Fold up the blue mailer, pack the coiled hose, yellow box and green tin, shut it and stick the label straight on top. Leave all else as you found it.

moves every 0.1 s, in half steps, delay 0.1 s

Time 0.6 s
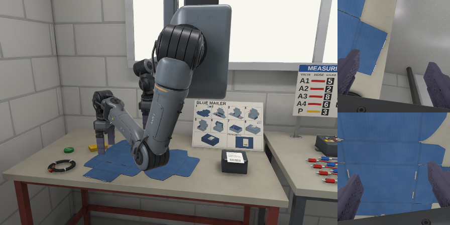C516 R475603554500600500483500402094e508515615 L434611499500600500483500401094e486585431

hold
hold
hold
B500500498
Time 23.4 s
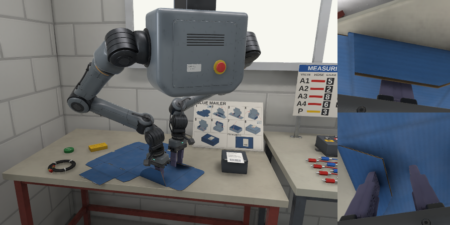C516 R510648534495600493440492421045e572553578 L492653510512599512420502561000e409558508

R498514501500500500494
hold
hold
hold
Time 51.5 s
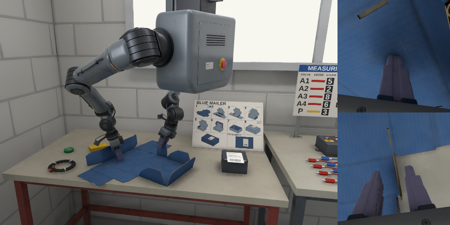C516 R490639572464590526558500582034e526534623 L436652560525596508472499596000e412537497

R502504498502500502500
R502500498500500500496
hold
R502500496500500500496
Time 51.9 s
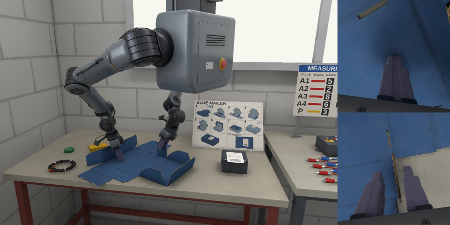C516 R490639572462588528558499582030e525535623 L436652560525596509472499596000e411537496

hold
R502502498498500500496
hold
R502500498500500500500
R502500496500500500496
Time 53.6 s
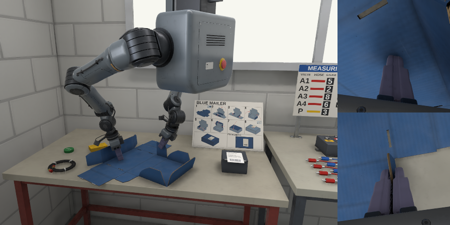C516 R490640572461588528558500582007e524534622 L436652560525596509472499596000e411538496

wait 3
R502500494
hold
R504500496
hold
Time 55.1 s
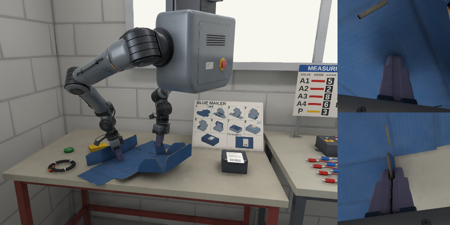C516 R487638575489599507558500582007e531534625 L436652560525596509472498596000e411537496

R479498513480500471500
R479500513480500471500
R479502511480500471500e453488483
R479504511480500471500e447490477
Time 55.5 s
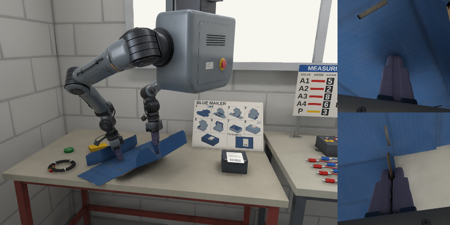C516 R483637577513599491558500582007e524532623 L436652560525596509472498596000e411537496

R479506513482500473500e452500473
R477510515489500485500e465504478
R473514516
R473522518500500500500
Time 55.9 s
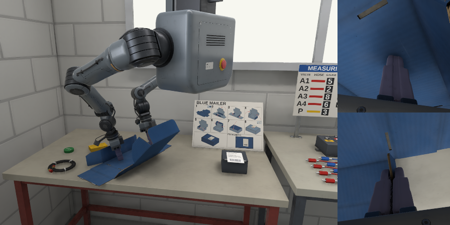C516 R479638580528594480558500582007e515531619 L436652560525596509472498596000e411538496

R473528516
R479532515
R483534511
R490536507
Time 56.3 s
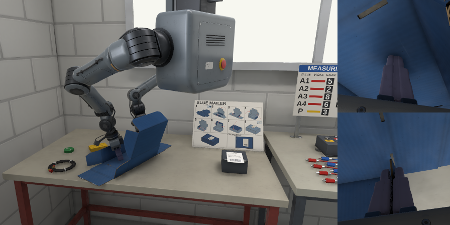C516 R472642585528594480558500582007e510533615 L436652560525596509472499596000e411538496

R496536504
hold
R510518493
hold
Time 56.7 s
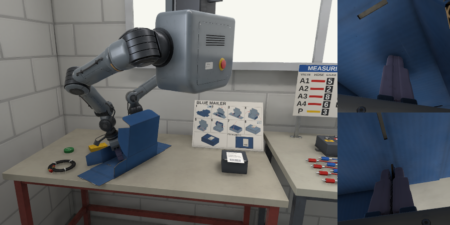C516 R469645587528594480558500581007e507535611 L436652560525596508472499596000e411538496

hold
R513520491 L501516490
R513524491 L501510492
R515528489 L500502496
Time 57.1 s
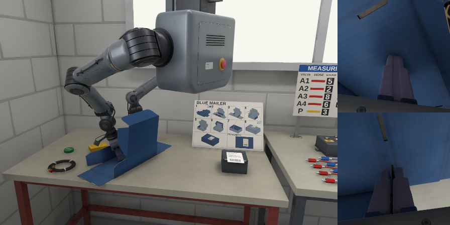C516 R469646587528594480558500581008e507535611 L436652560525596508472499596000e411538496

R511526491 L500492500
R506522496 L500468502
R502518498 L498444502498502500500e484462503
R502520498 L486428505484508497500e500446532
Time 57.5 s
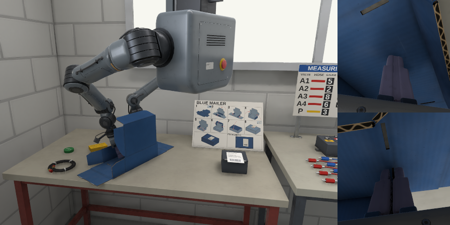C516 R470649586528594479558500582007e507537610 L436647560525597507472500596000e410536496

L473416510472516494500e522440566
L469408514466520492500
L473402512467518490500
L490378507478510493500
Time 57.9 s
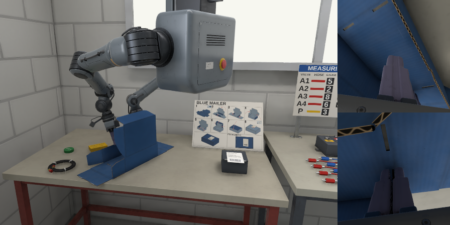C516 R470649586528594480558500582007e506537610 L431628562529595485484520597000e414523508

L506356494e478402493
L528360472e458394459
L555382457e465400452
L576428445e469436452
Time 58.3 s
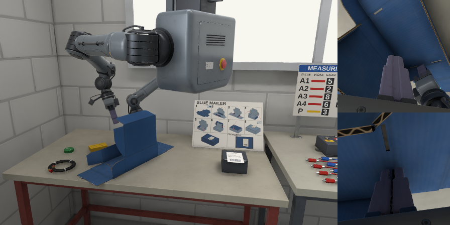C516 R470649586528594480558500582007e507537610 L432602561530593479487526596000e412503508

L588470435e475480458
L592488436e476502464
L590492436e482510473
L584500439e485514481
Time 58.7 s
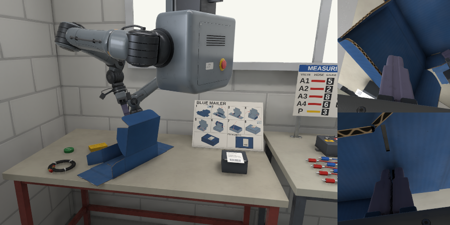C516 R470649586528594480558501582007e507537610 L450591548530593479487526596000e406496499

L582514441e491522491
L582526443e496530502
L578536445
L573556449
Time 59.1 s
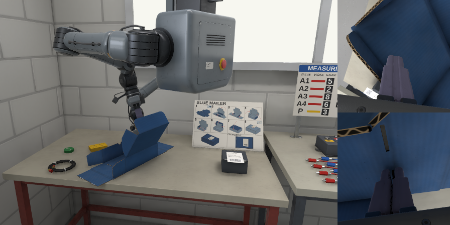C516 R470649586528594480558500582007e506537610 L469593535530593479487526596000e405500497

L565574454
L548584467
L529590480e515576509
L523592483e518572507
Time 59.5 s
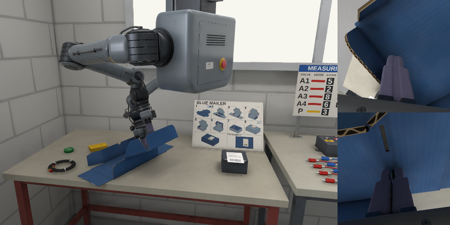C516 R470649586528594480558500582007e506537610 L483611525531593478487527596000e407514501

L523592481
L517594485
L508590493
L502564496
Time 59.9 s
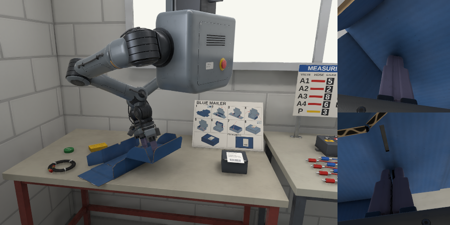C516 R470650586528594480558500582007e506537610 L487629523531593478487527596000e412529502

L500534498
L500514500
hold
hold
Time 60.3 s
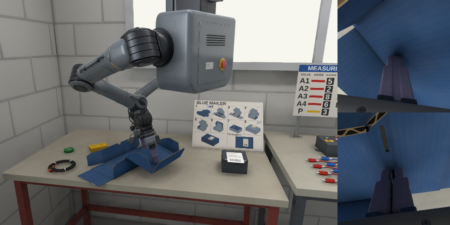C516 R470650586528594480558500582007e506537610 L487639522531593478487527596000e414535502

hold
R504514500 L473468518
R506518498 L443434539
R506520498 L427426549e472426496
R508522499 L429432550
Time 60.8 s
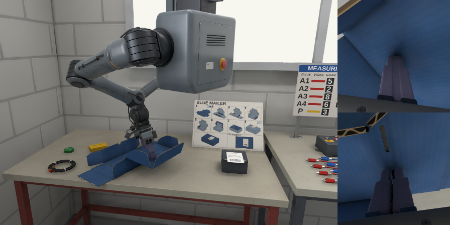C516 R470650586528594480558501582007e506538610 L481632527530593478487526596000e411529501

R510524499 L425438553
R510522497 L419444553500498502500
L403468540499486508500
L386492525501472516500
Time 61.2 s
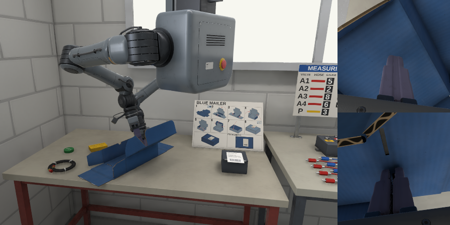C516 R470651586528594480558501582007e507539609 L463617539530593479486526596000e407515500

L379502516501468520500e482476473
L381504517501468520500
L381502519503466520500
L379504516505466520500
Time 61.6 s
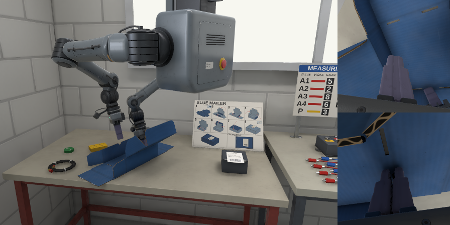C516 R470651586528594480558501582007e507538609 L437616544521597485462522590000e403510494

L379506518505466518500
L381514517507466518500
L387532517507466518500e500514498
L397552516507466516500e506530506
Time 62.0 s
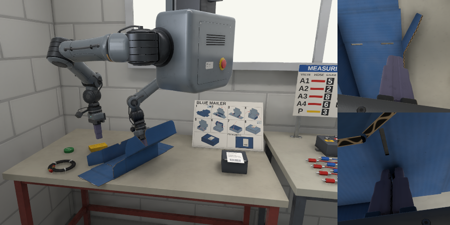C516 R470651586528594480558501582007e507538609 L409618548510599493437511577000e401510490

L427578511507472512500e511552511
L460600503507480510500e517564515
L490606497504488506500
L515594487
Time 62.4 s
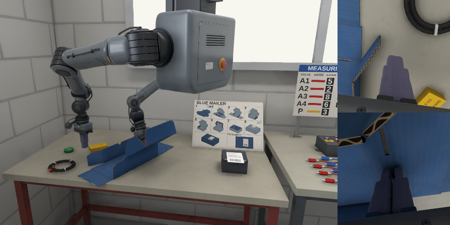C516 R470651586528594480558501582007e507539609 L391634551501600499421501561000e404521492

L538564464
L556530441
L566510434
L574506443e479494453
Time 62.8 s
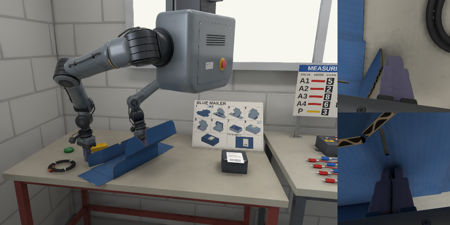C516 R470651586528594480558500582007e507539609 L398648544500600500420500560000e404529488

L580504463e490496475
L585502485
L585500511
L582500537
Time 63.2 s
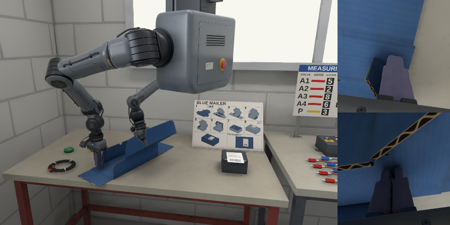C516 R470651586528594480558501582007e507539609 L415648536500600500420500560000e401529482

L566502558
L548502567e536510564
L530500570
L512500565
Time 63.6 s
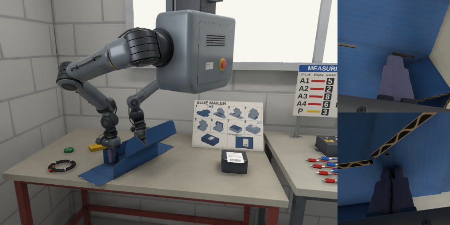C516 R470651586528594480558500582007e507539609 L429648547500600500420500560000e408532494

L495500550
L488500537
L491500519
hold
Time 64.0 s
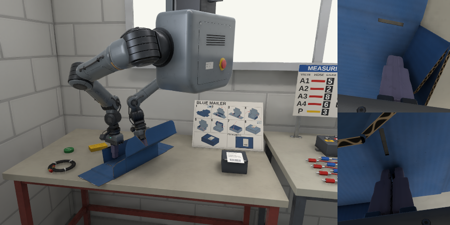C516 R470651586528594480558500582007e507539609 L429648559500600500420500560000e414533503

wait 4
L502502496
hold
hold
hold
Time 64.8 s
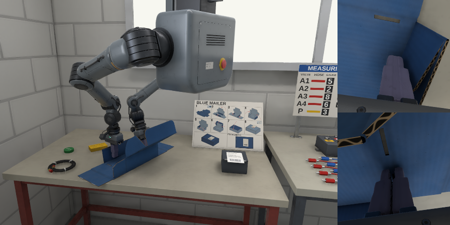C516 R470651586528594480558500582007e507539609 L428648560500600500420500560000e414534503

R508518497 L513484483
R508520497 L522460467
R508522497 L515428453e456450461
R508524495 L508408444500504500500
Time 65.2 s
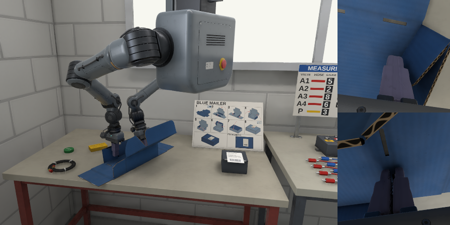C516 R471652586528594480558500582007e506539609 L431644557500600500420500560000e411531500

R510526495 L513418429496522496500
R510528495 L528442412495540492500
R510530495 L537470396495550490500
L539490386493556488500e476478442
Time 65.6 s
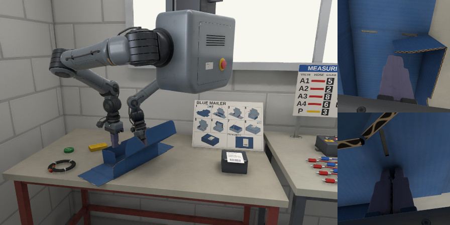C516 R471652586528594480558500582007e507539609 L434626542502600499431502572000e401519488

L541504382493556486500e480486443
L539514386495554486500e484502441
L534542402497550486500e493520457
L527570426499542488500e502550466
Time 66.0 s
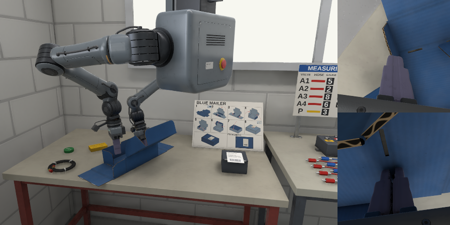C516 R471652586528594480558500582007e507539609 L442626517510599493467510594000e397517475

L514588461500524494500e511572479
L498592494500508498500
L462564524
L435528544
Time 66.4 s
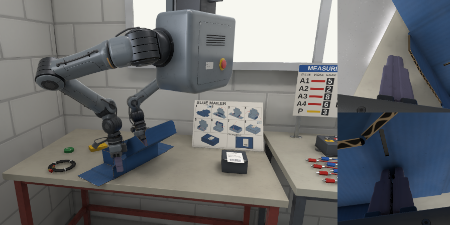C516 R471652586528594480558500582007e507539609 L445645508514599490488512599000e398529471

L440508562
L463502574
L493500580
L519498583e529506576
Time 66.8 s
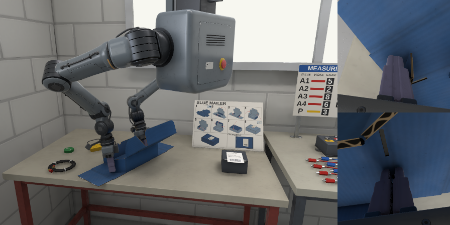C516 R471652586528594480558500582007e507539609 L433648522514598490488512599000e401531478

L543500575e533508574
L558500562
L564500538
L563500520
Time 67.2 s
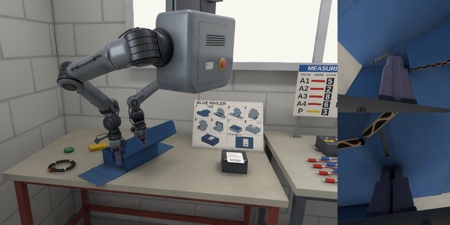C516 R471652586528594480558500582007e507539609 L441648539514599490488512599000e408533493

L556500504
L545502493
L523502491
L508500495
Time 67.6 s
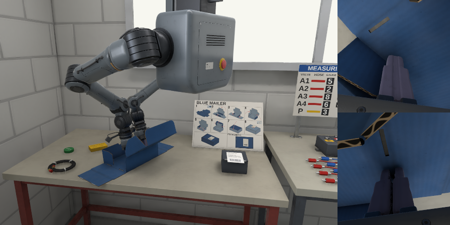C516 R471652586528594480558501582007e507539609 L452648542514599490488512599000e412536498

hold
hold
R508524495 L488484501
R508518497 L470462506
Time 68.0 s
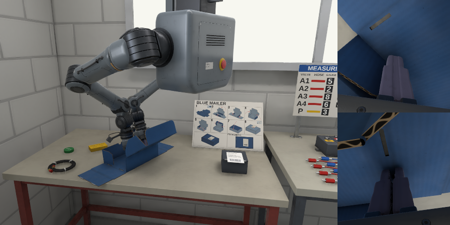C516 R471652586528594480558501582007e507539609 L453648542513599490488512599000e412536498

R506512496 L454428499
R504506496 L451406485500502500517e458428465
R502500498 L448418465504516500500
R500496498 L447442447508532501538
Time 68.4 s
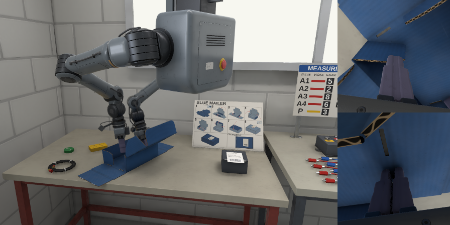C516 R471652586528594480558500582007e507539609 L442631540513599491490511599000e405525493

R500496500 L442470432512542503500
L434492428514546503540
R502506498 L431504424512546503540e475472412
R504512496 L433514424512546505540e482480409
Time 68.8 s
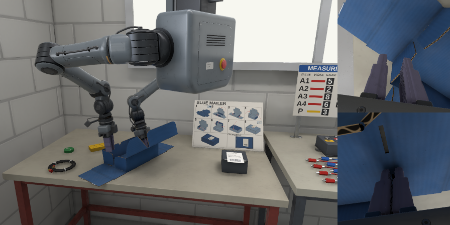C516 R471651586527594480558500582007e507538610 L431625528509599496518503598022e397515476

R508518497 L440538434512546507540e492518411
R510522495 L451566443512544507540e500540430
R512526493 L470586462508536504500e507556456
R514532493 L485590481506526504500e511562485
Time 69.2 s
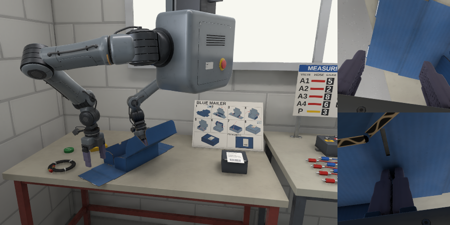C516 R471652586528594480558500582007e507539609 L417633513505600502550496586079e394517457

L499558492
L502520494
hold
L504500494500500500500
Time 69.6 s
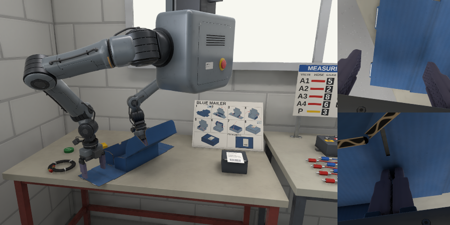C516 R471652586528594480558500582007e507539609 L414646511503600504560495580090e396525456

L504504496
L506520500
L510536503
L510536501
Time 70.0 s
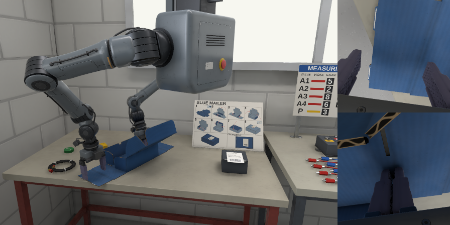C516 R471652586528594480558500582007e507539609 L415649512503600504560495580090e396526456

L508526501
L510514503
L512506507
L513502511
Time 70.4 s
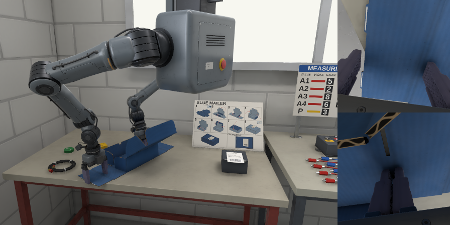C516 R471652586528594480558500582007e507539609 L417653513503600504560495580091e397531459

L515500513
L517488515
L519474515
R515532491 L515462515
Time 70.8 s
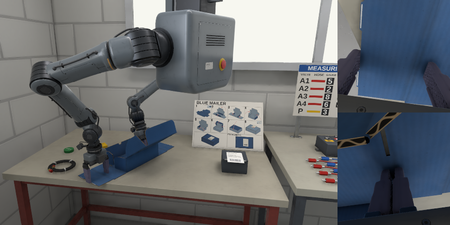C516 R471652586528594480558500582007e507539609 L417652514502600503560496580093e398531461

L519458521
L524458528
L528460532e495476516
L534462538504502496507e497480520
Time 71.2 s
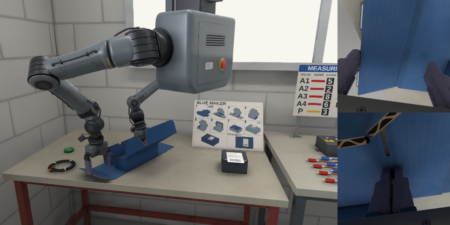C516 R471652586528594480558500582007e507539609 L419643516501600502560498580093e396527461

L532470536e499488516
L510494507
L484522475
L473546458
